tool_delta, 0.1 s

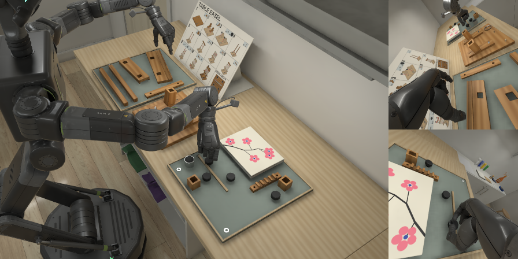R 65 975 856, 1 100 0, 10 0 -99, 3, tips 18 33 106, 18 58 109, 6 44 67, -10 42 60, -22 41 54. L -141 874 1420, 0 100 0, -72 0 69, 56, tips 15 2 124, 15 -95 125, 6 -44 74, -10 -40 66, -22 -39 60. Base. Camera 1887, 0 70 71, 100 0 0

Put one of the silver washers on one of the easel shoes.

R467451490500500483497t500502499i500496498m500500500r500500500l500500500 L500500500500500500499t501500500i500499500m500500501r500500500l501500500 B500500500
